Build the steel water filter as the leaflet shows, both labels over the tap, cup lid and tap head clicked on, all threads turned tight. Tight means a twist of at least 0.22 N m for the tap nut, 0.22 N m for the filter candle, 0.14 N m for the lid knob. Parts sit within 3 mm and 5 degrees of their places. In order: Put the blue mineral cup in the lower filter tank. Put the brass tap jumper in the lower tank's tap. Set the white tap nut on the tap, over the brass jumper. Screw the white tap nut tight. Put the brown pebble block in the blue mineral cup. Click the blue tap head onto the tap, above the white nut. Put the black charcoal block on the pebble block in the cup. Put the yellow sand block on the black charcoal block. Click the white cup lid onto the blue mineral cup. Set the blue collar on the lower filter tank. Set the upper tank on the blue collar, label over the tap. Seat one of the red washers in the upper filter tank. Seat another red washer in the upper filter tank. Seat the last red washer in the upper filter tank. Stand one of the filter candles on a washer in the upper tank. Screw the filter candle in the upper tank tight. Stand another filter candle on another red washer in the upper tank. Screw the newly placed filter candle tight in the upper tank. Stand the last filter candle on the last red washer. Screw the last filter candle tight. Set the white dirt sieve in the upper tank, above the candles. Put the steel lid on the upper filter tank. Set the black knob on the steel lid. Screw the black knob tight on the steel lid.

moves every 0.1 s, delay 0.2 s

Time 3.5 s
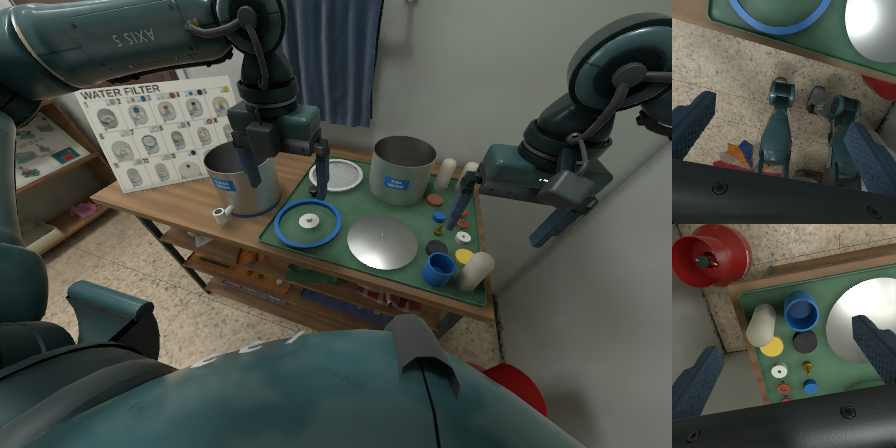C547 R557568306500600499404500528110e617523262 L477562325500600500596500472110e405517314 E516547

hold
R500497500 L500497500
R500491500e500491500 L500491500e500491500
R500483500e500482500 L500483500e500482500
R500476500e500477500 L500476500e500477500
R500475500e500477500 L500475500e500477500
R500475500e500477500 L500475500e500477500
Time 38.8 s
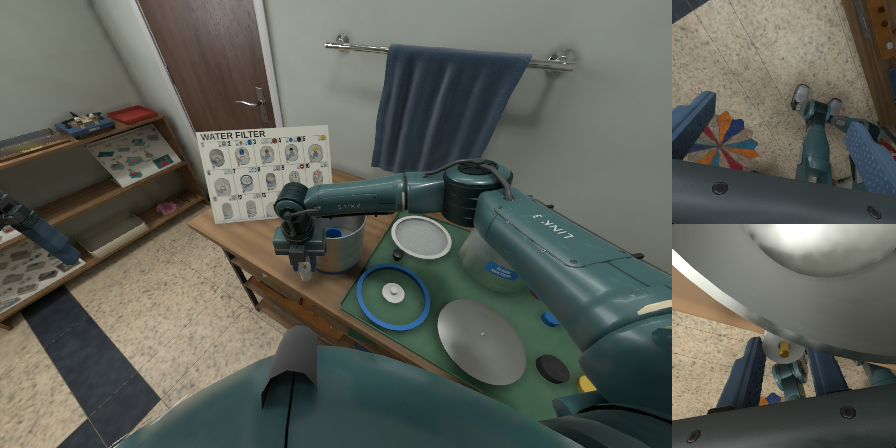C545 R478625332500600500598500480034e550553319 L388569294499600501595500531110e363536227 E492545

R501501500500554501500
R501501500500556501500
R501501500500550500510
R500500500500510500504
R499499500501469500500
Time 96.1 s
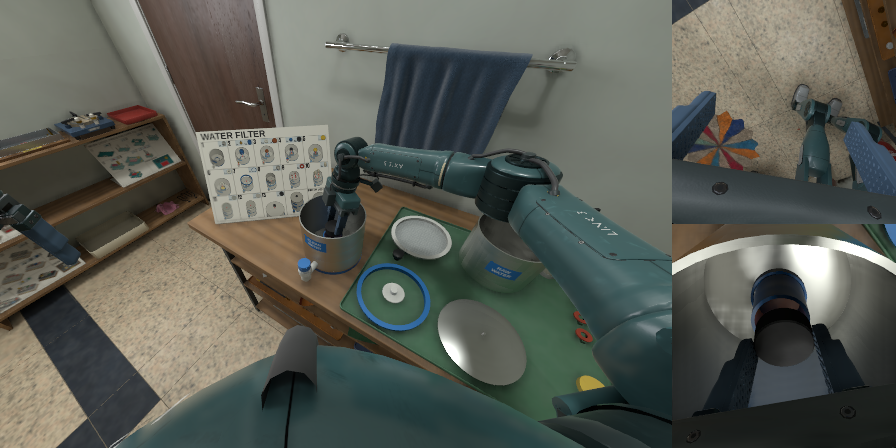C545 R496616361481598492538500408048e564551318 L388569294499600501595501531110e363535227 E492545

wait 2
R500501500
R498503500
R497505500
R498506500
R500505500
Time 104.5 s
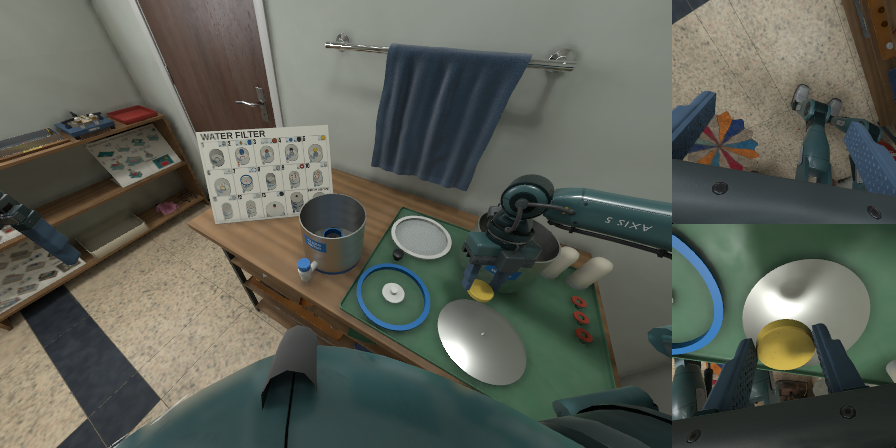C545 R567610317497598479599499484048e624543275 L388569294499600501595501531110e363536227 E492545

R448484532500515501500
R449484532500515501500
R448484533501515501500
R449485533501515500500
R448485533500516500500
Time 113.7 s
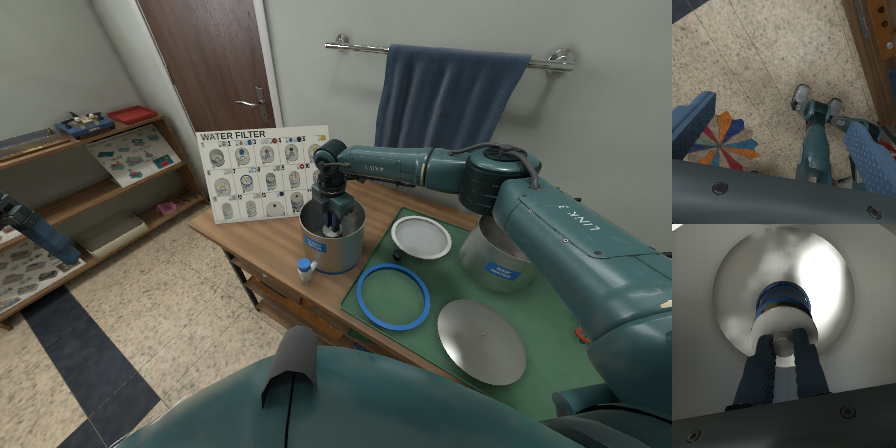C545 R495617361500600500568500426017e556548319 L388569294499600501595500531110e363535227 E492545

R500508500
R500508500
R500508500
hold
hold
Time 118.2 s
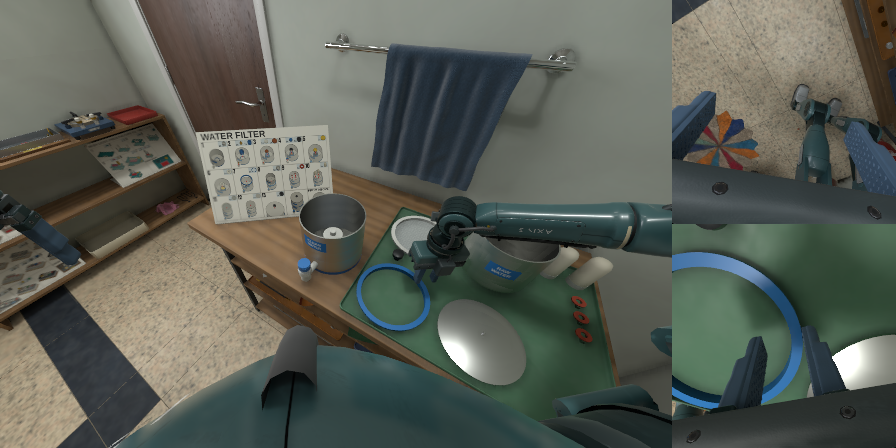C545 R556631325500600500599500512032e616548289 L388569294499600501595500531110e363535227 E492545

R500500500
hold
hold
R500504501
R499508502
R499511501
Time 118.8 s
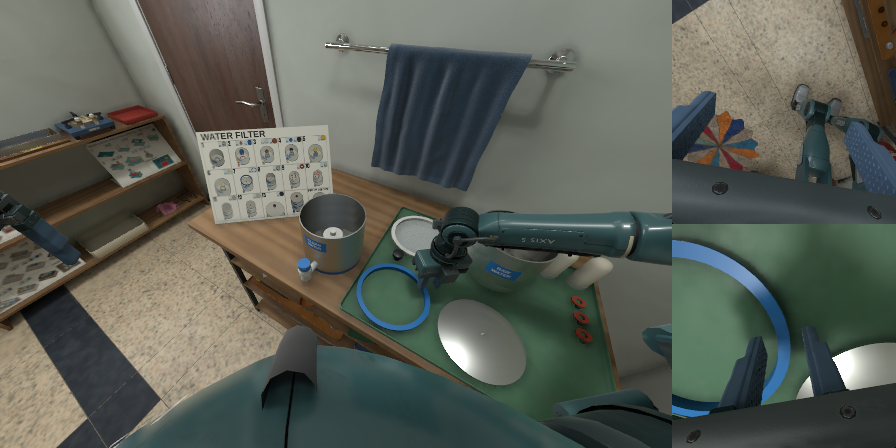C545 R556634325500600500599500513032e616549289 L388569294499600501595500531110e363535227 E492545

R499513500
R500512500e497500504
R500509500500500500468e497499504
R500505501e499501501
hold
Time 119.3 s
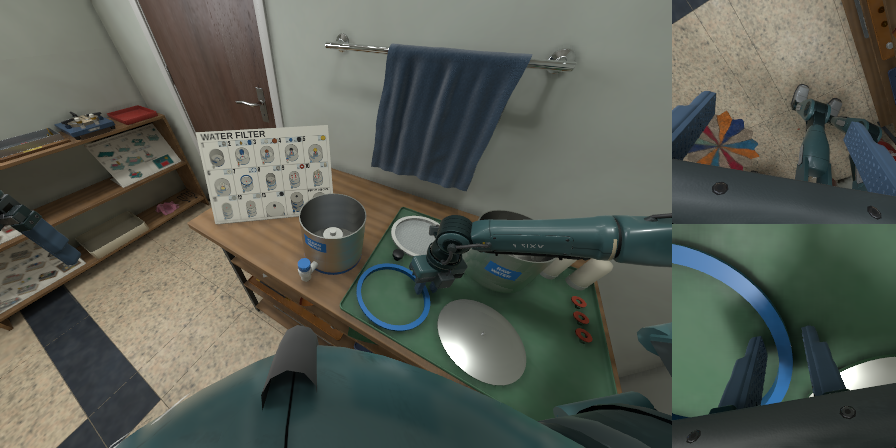C545 R556639325500600500599500513022e614550291 L388569294499600501595500531110e363535227 E492545

hold
hold
hold
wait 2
R499486500500498500500
R497470502500494500500
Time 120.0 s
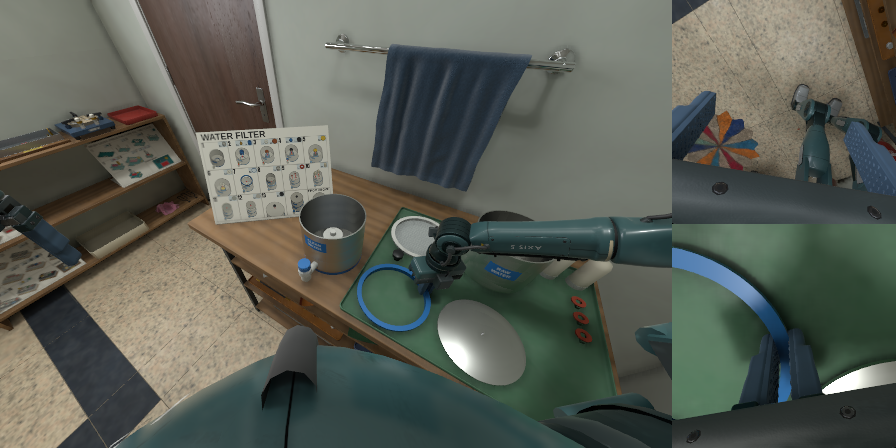C545 R556640325500600500599500513011e614551290 L388569294499600501595501531110e363536227 E492545

R490454509500484500500
R483446515500473500500
R477442519499466500500
R475444522499465500500e484479520
R472447526500469500500e478479523
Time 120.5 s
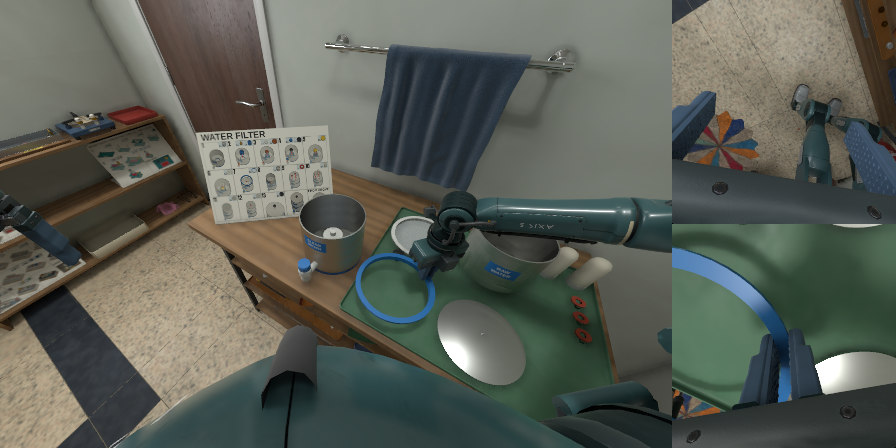C545 R551619329500600500591500541011e613543293 L388569294499600501595501531110e363536227 E492545

R469454529500479500500e472480526
R464469535500501500500
R459482543500522501500
R458496545500536501500
R459503544501540500500
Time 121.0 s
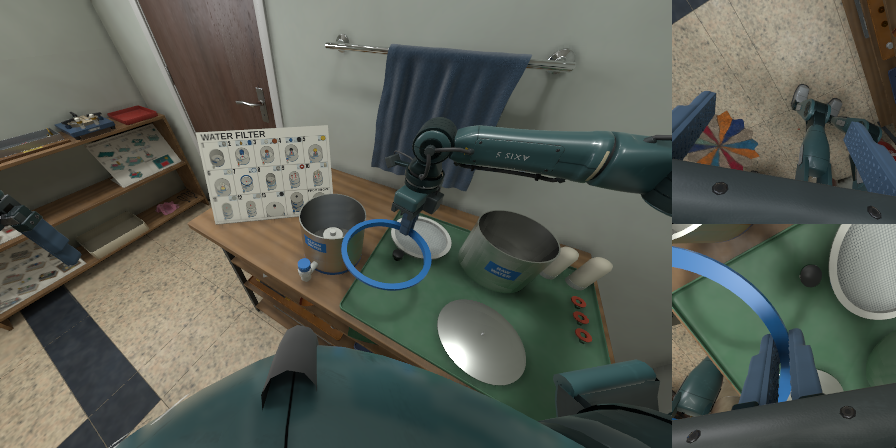C545 R535597346500600500576500565011e596535308 L388569294499600501595501531110e363536227 E492545

R467508534501534500500
R477511524501525501500
R489509513501513501500
hold
R501501501500501500500
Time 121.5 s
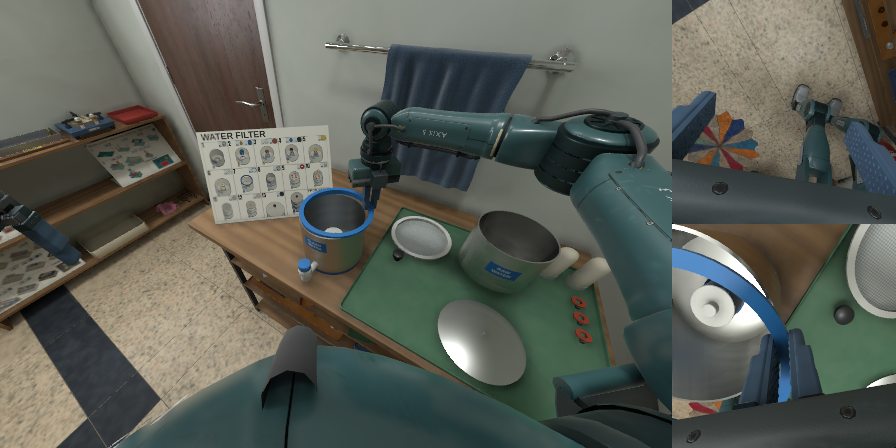C545 R517599364500600500599500514011e576537317 L388569294499600501595501531110e363536227 E492545

hold
hold
hold
R499502501
R498504502
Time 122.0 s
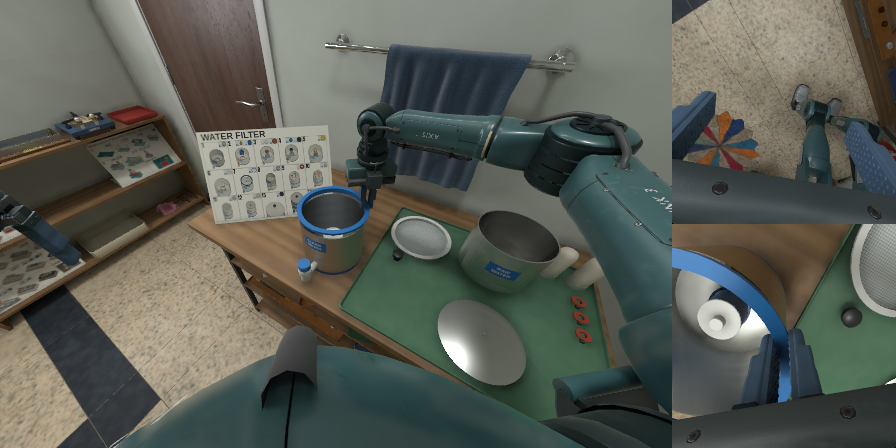C545 R517599364500600500599500513011e576537317 L388569294499600501595500531110e363536227 E492545

R499505502
R500505501
R500505500
R500505500
R500505500
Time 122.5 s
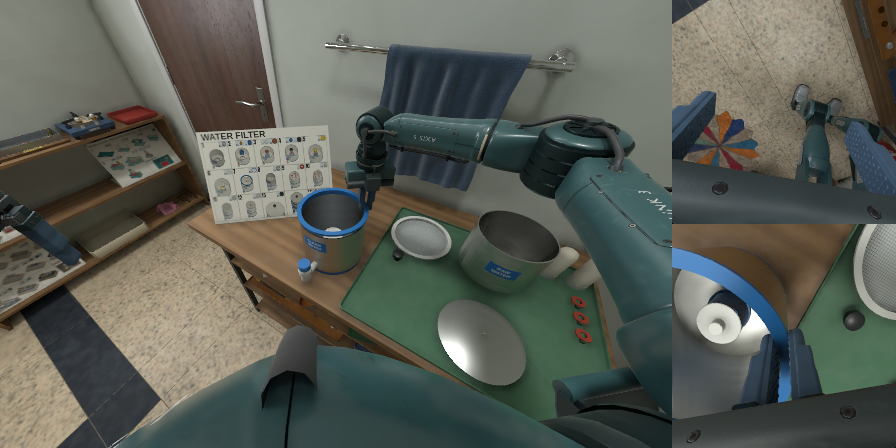C545 R517602365500600500599500513011e575539317 L388569294499600501595500531110e363536227 E492545

R500504500
R500504500
R500505500
hold
hold
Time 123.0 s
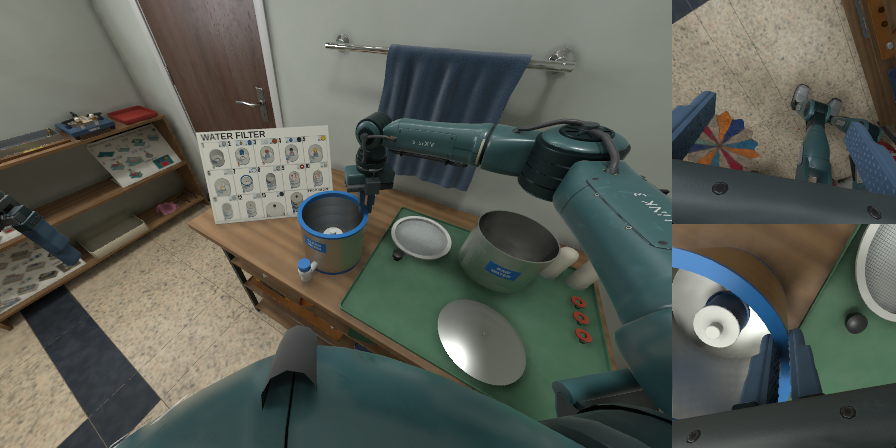C545 R517604365500600500599500513011e575540317 L388569294499600501595500531110e363536227 E492545

R500501500500500500516
hold
hold
hold
R500499499
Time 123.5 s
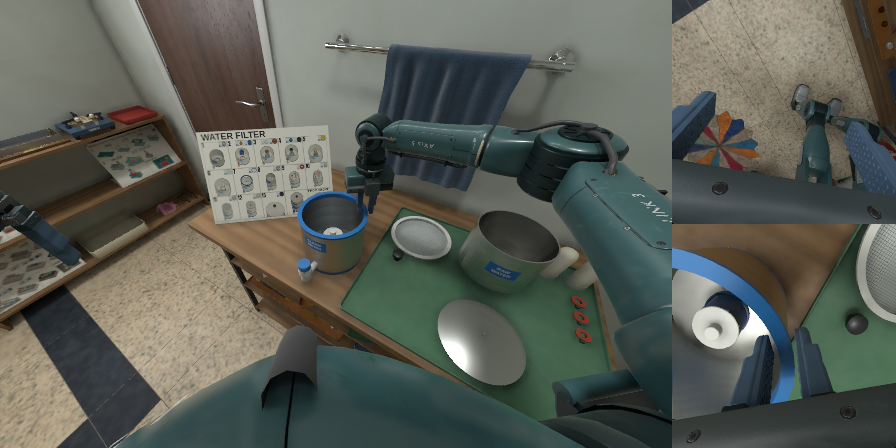C545 R517605365500600500599500513027e575540317 L388569294499600501595500531110e363536227 E492545

R500491499
R501482500
R510478499
R523480497500500500497
R541488494
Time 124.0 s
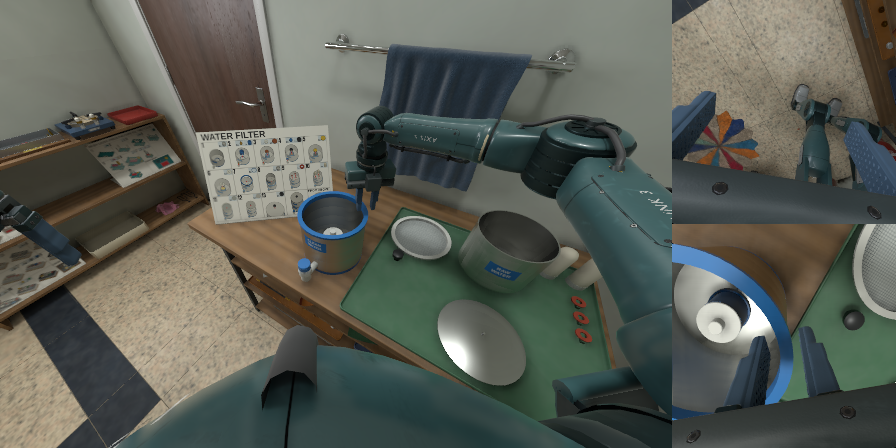C545 R518599364500600500599500513027e577537317 L388569294499600501595500531110e363536227 E492545

R554494492
R560499491
R562500490e544496473
R562501490e540499472
R562501490e538501469
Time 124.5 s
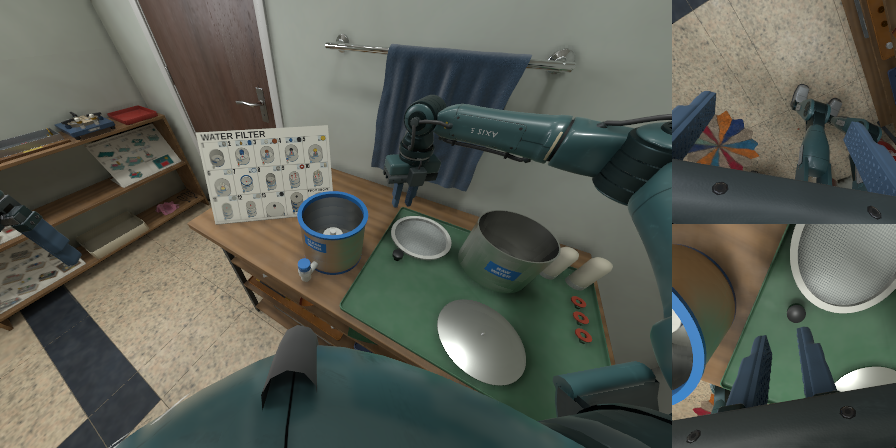C545 R546595360500600500599500513024e598535306 L388569294499600501595500531110e363536227 E492545

R561502491
R562502491
R562502490
R562503490
R563502490
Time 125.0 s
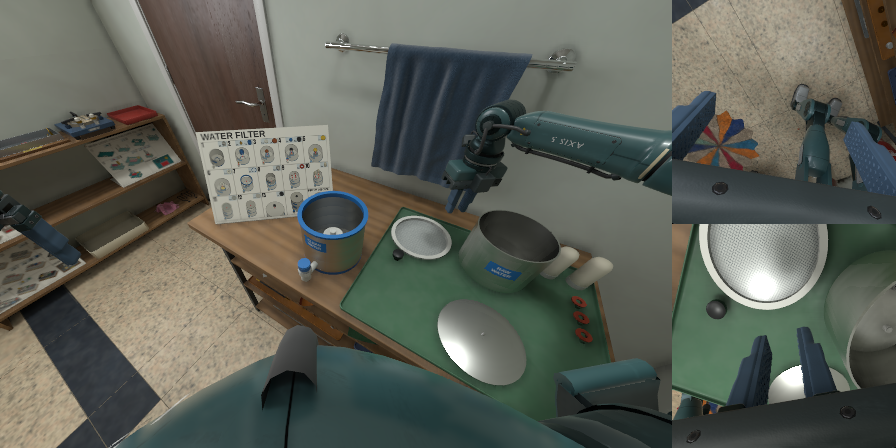C545 R582596355499600500599501513024e616536290 L388569294499600501595500531110e363535227 E492545

R562502491
R562502490
R561503490
R560504491
R558505491500500499500
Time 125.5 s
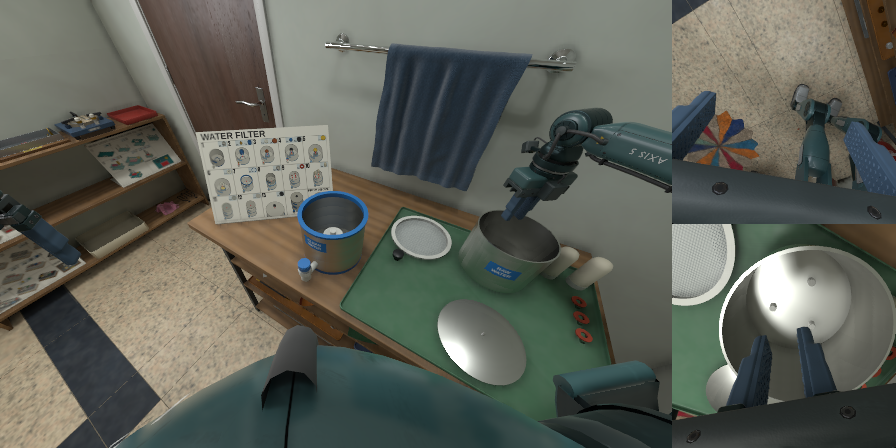C545 R611597351499600500599501513024e624538276 L388569294499600501595500531110e363535227 E492545

R547507492
R533508495
R517506497
R506502499
hold
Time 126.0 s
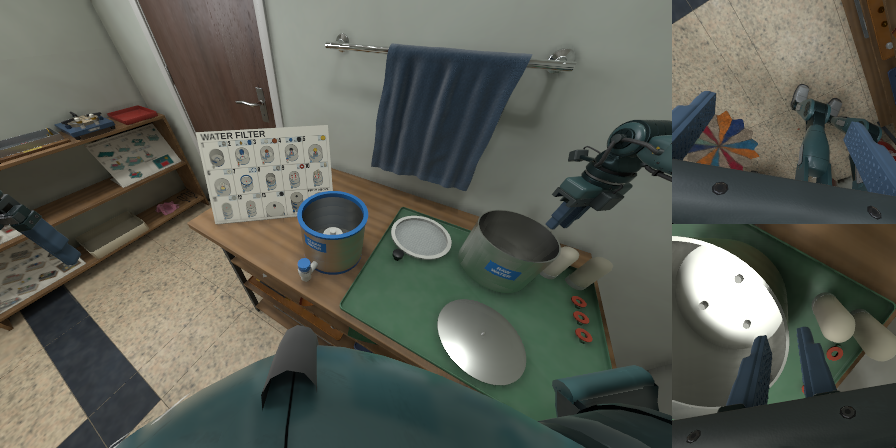C545 R633600348500600500599500513024e626540273 L388569294499600501595500531110e363535227 E492545

hold
hold
hold
R497502505
R496506509e496498509
R497515507e497500509
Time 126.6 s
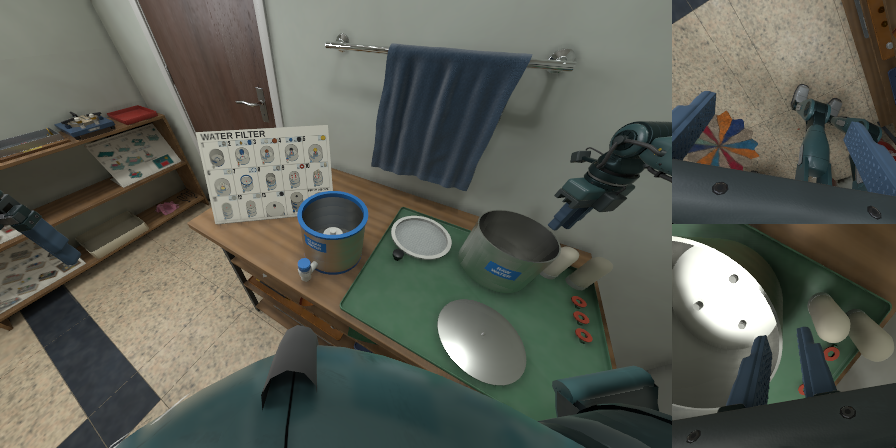C545 R633601348500600500599500513024e625540273 L388569294499600501595500531110e363535227 E492545

R499523502e499502505
R500527500
R500525501
R500521500
R500515500500500500477
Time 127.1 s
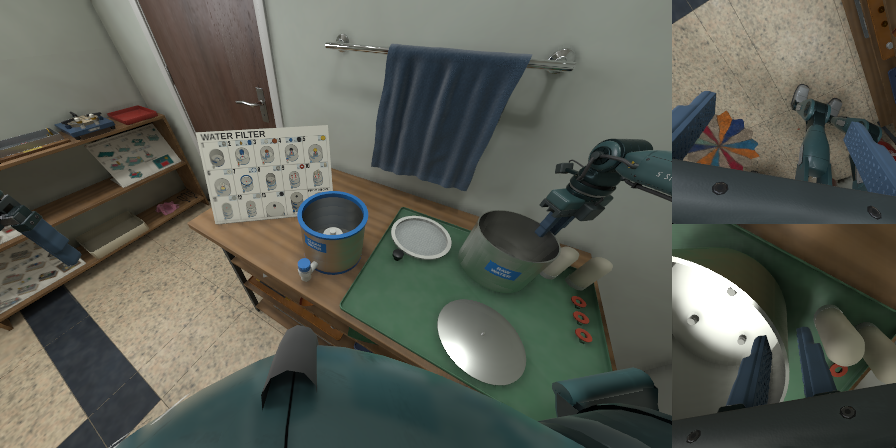C545 R632612350500600500599500513024e624541277 L388569294499600501595500531110e363536227 E492545

R500508500
hold
hold
hold
hold
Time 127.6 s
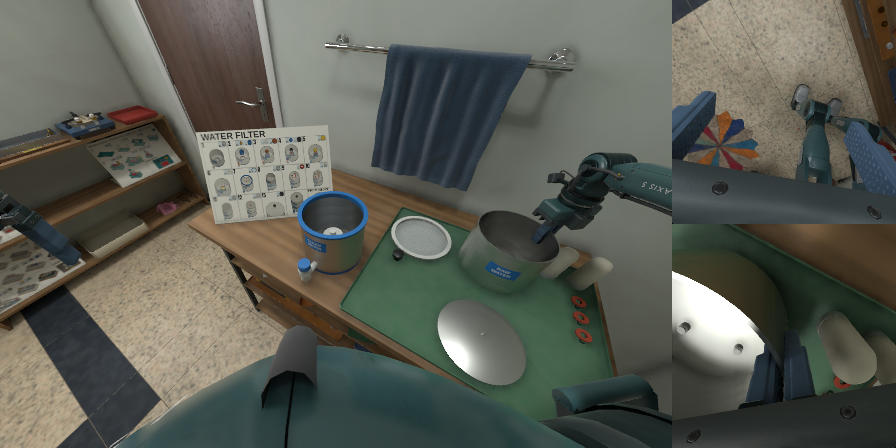C545 R632616350500600500599500513003e623542278 L388569294499600501595500531110e363536227 E492545

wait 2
R500489500
R496478500
R480466503501498501500
R465460505500496502500
R452461506500495502500
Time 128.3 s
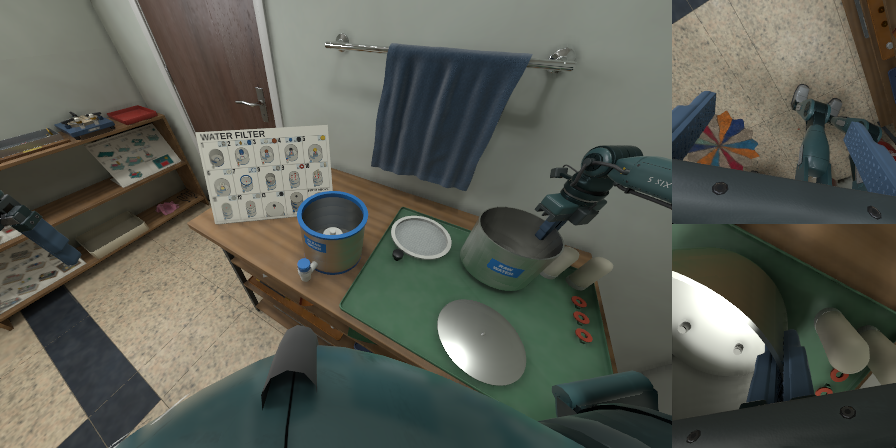C545 R629609350502600500599498514003e624540276 L388569294499600501595501531110e363535227 E492545

R446466507500495503500
R444469507500494503500
R443469507499494502500
R442470507499494502500e488489519
R442470507500494502500e485487523
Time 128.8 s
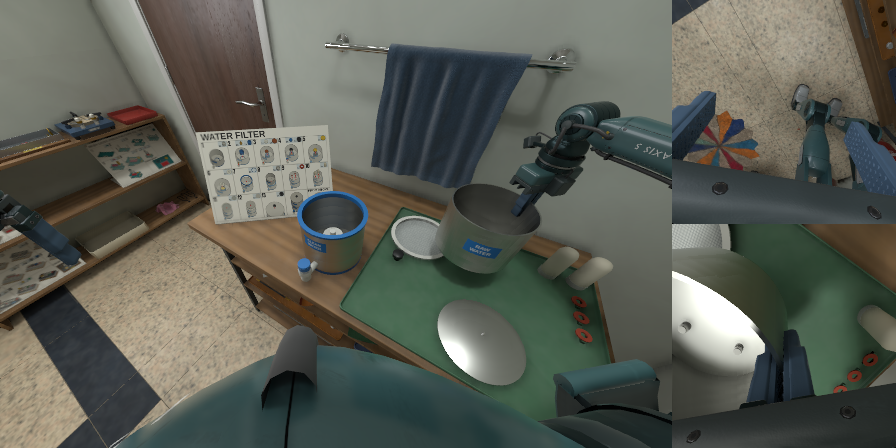C545 R599590354502600500597498525003e621537281 L388569294499600501595501531110e363535227 E492545

R443470507500494502500e483487523
R443470507499495502500e480487524
R443472507499496502500e476488527
R441475507e473488527
R439481508500501502500e469489528
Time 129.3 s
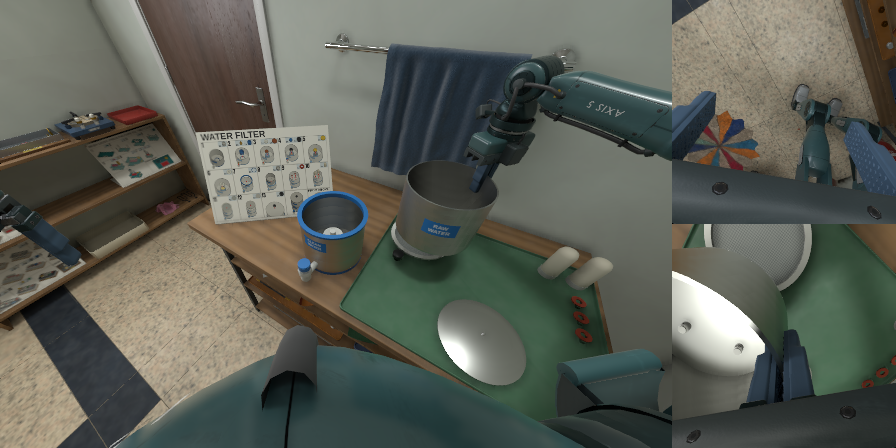C545 R572577357502600500594498533003e611530294 L388569294499600501595501531110e363535227 E492545

R438486508500505502500e466490527
R438492508499508502500e463493526
R437495509499509502500e458492525
R437498509500509502500
R441499508500509502500
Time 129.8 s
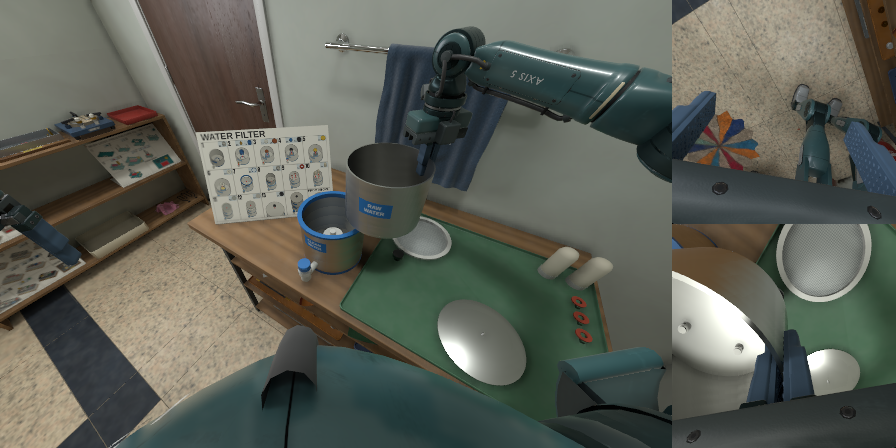C545 R539571362501600499597499524003e591525309 L388569294499600501595501531110e363535227 E492545

R451502506500507502500
R466504504500505502500
R484502502
hold
R500498500
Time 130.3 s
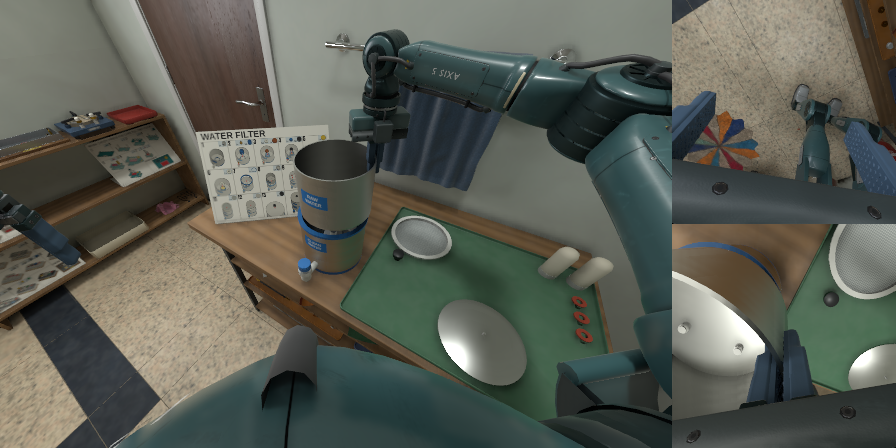C545 R517573364502600500599498512003e574524316 L388569294499600501595501531110e363535227 E492545

R500498500500500503500
hold
hold
hold
R498500500500499502500
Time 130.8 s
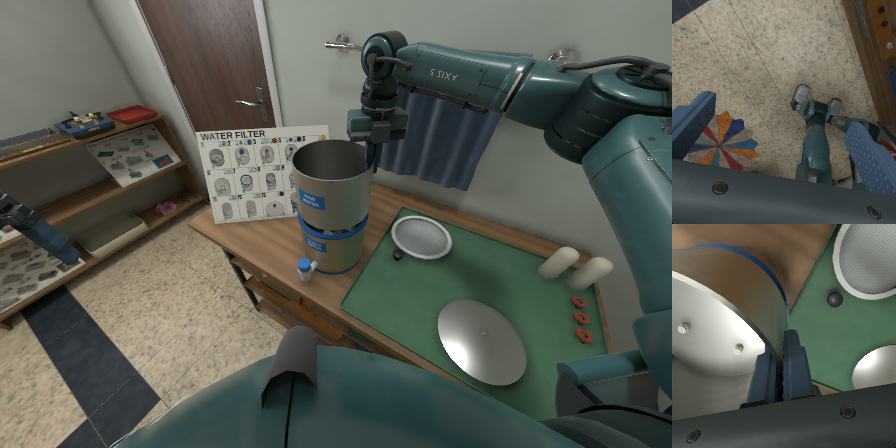C545 R517573365500600500599500512003e574524316 L388569294499600501595501531110e363535227 E492545

R497502500500498503500
R498503500
R499503500
R500504500
R499504500
R499504500
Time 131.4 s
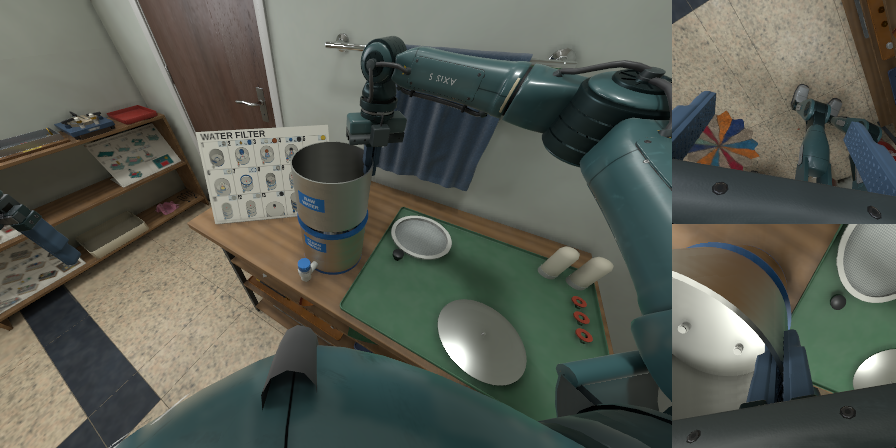C545 R517575365499600500599501514003e575526316 L388569294499600501595501531110e363535227 E492545

R499503499
R500503499
R500503500
R500502500
hold
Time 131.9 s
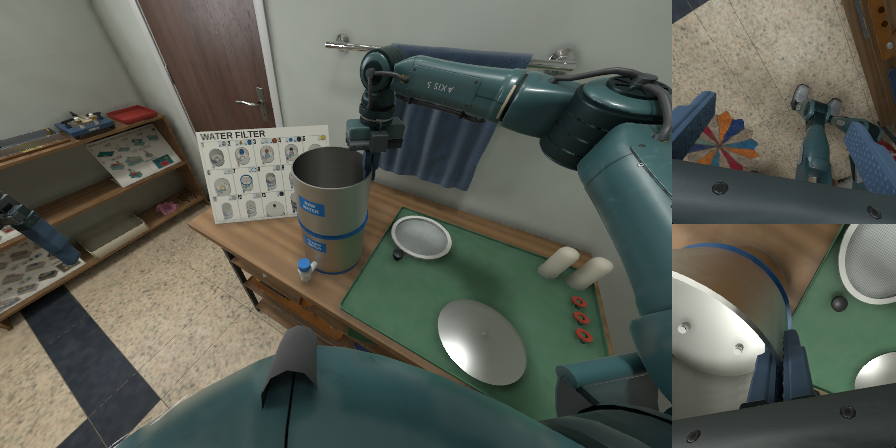C545 R517578365499600500599501514003e575527316 L388569294499600501595500531110e363535227 E492545

hold
R499500499500500500517
hold
hold
hold
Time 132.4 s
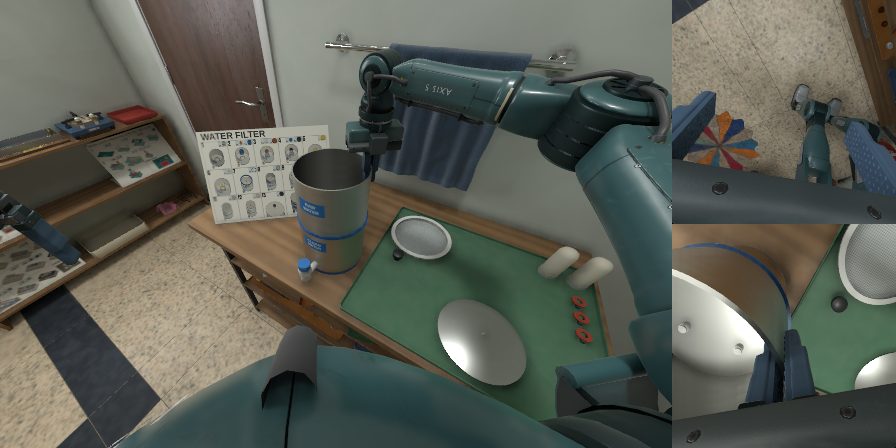C545 R517579365500600500599500514014e574527316 L388569294499600501595500531110e363535227 E492545

hold
R500501500
R500496500
R500484500
R500472500
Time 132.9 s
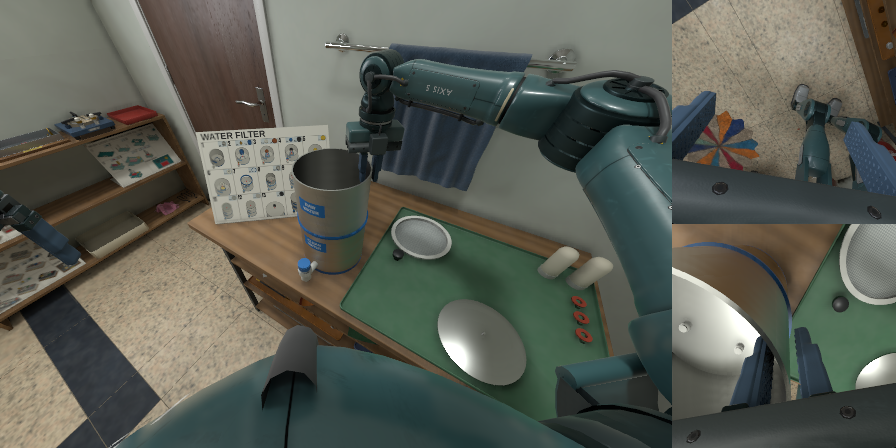C545 R517578365499600500599501514020e575527316 L388569294499600501595500531110e363535227 E492545

R500468499
R505471498500498500500
R517480495499494500500
R531493491499489500528
R545506486500483499500
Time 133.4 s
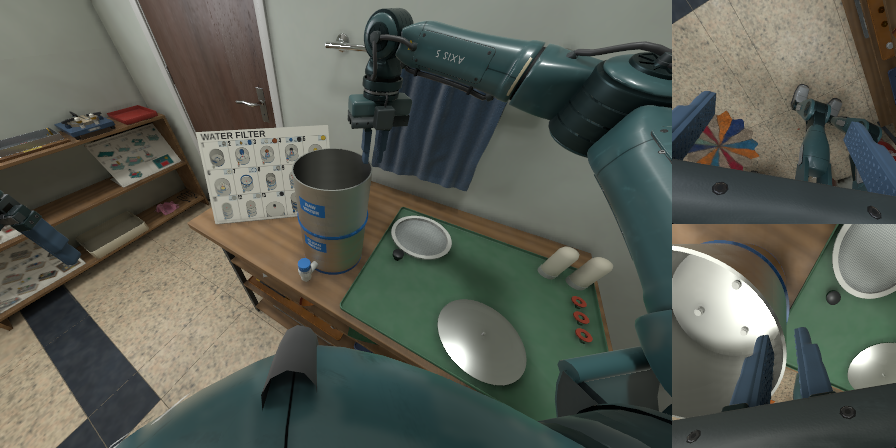C545 R522564363499600499598501520020e576521315 L388569294499600501595500531110e363535227 E492545

R552516482500480499500
R554523481499479499500
R553526481498480499500
R553527481498480499500e541514472
R553528481499480499500e538512469
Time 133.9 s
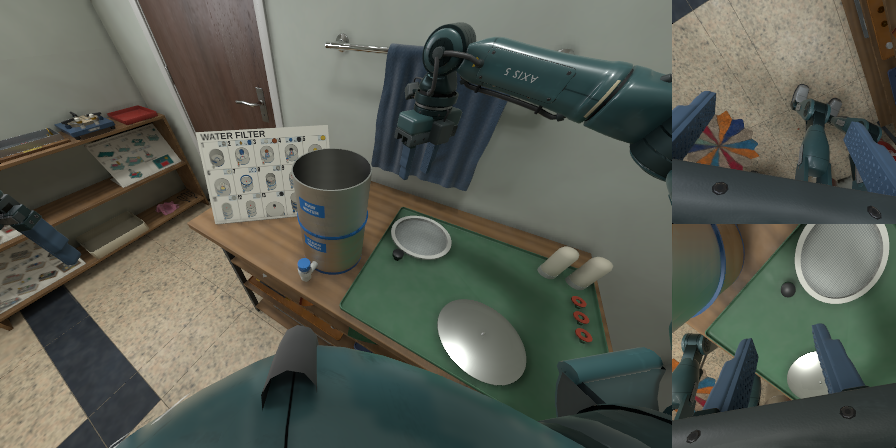C545 R549574354501600498584500554048e600527304 L388569294499600501595500531110e363535227 E492545

R553528481499479499500
R552528481499479499500
R553529481499479498500
R553529481499480498500
R553529480498480498500
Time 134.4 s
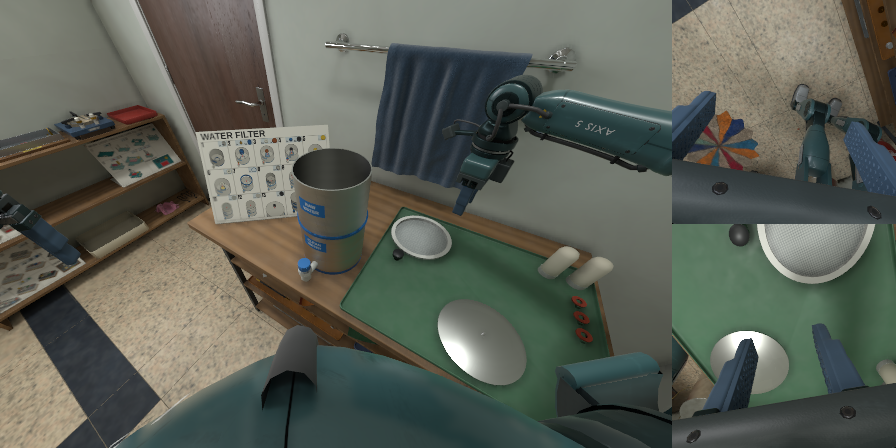C545 R574588345503600498561500579048e618535286 L388569294499600501595500531110e363535227 E492545

R553528481499479498500
R553528481499479498500
R553528481499479498500
R554529481500479498500
R553528481500479498500
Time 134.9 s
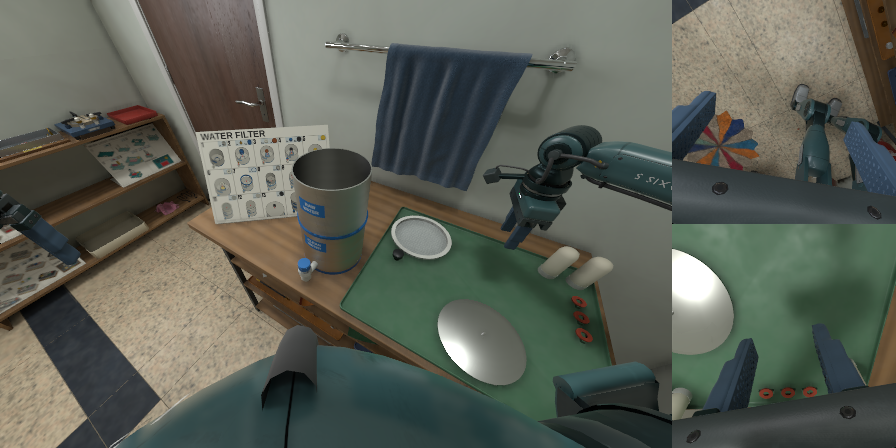C545 R605604334507600498524501597048e628540267 L388569294499600501595500531110e363535227 E492545

R553527481500480498500
R553528481500479498500
R552528482500479498500
R552529481500479498500
R551529482500480499500
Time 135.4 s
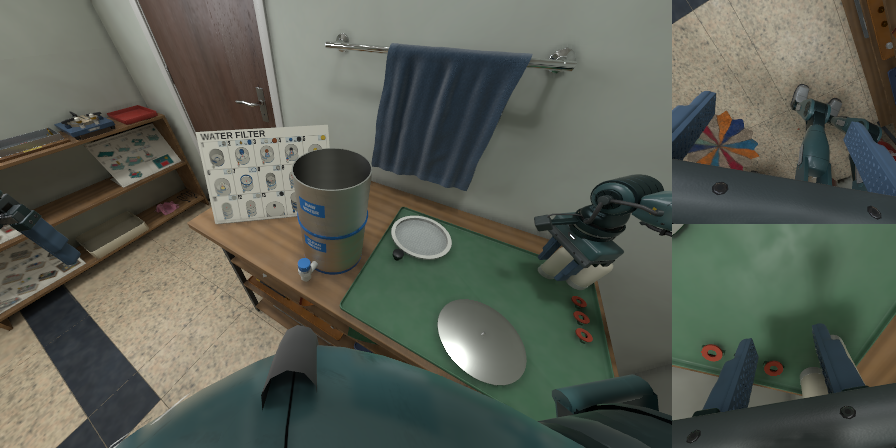C545 R631618325509600501490500599048e631541253 L388569294499600501595500531110e363535227 E492545

R546527484500482499500
R534523488500486499500
R522517492500491499500
R509508497
R502502499
